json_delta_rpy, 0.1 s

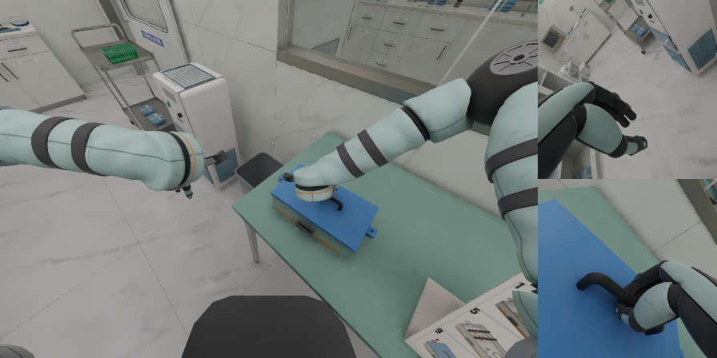R 444 -171 106, 1 -7 -100, 64 -77 6, 0, tips 13 37 101, 17 50 103, 4 49 103. L 385 205 226, 0 0 -100, -64 -76 0, 24, tips 12 -21 105, 18 -57 105, 4 -57 105. Base. Head 0 44. Camera 136 1 581, 63 0 -78, 0 -100 0

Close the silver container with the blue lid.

{"right": {"position": {"x": 0.2, "y": 0.1, "z": 2.9}, "rotation": {"roll": 0.5, "pitch": -0.1, "yaw": 0.5}}}
